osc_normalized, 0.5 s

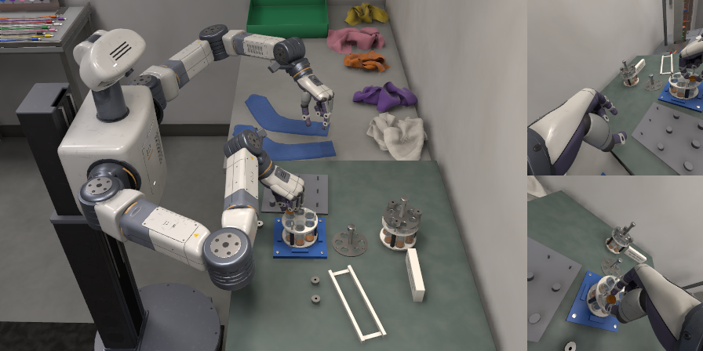R 485 -79 104, 4 -1 -100, 98 -19 4, 8, tips 15 29 124, 16 61 126, 6 44 68, -10 41 61, -21 40 55. L 559 187 182, 0 -31 -95, -82 54 -17, 23, tips 15 -21 124, 15 -74 126, 7 -43 74, -10 -40 66, -22 -39 60. Camera 495 -1081 1069, -6 76 -65, 100 4 -4

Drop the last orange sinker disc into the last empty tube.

[0.000, 0.000, 0.000, 0.000, 0.000, 0.000, 0.52, -0.001, -0.081, 0.007, -0.012, 0.093, 0.008, 0.000, 0.001, 0.014, 0.001, -0.002, 0.015, -0.003, 0.000, 0.012, 0.000, 0.000, 0.000, 0.000, 0.000, 0.000, 0.52, 0.000, 0.000, 0.000, 0.000, 0.000, 0.000, 0.000, 0.000, 0.000, 0.000, 0.000, 0.000, 0.000, 0.000, 0.000]
